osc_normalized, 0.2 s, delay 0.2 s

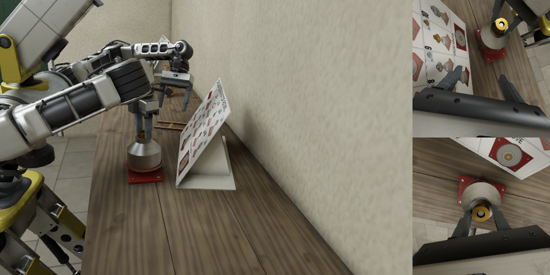R 307 162 142, 0 -1 -100, 60 -80 0, 45. L 394 301 190, -16 -45 -88, -94 35 -1, 83. Base. Camera 423 -793 561, 8 91 -41, 100 -6 6

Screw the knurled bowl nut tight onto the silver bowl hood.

[-0.001, 0.000, 0.000, 0.002, -0.001, 0.224, 0.18, 0.000, 0.000, 0.000, 0.000, 0.000, 0.000, -0.51, 0.000, 0.000, 0.000]
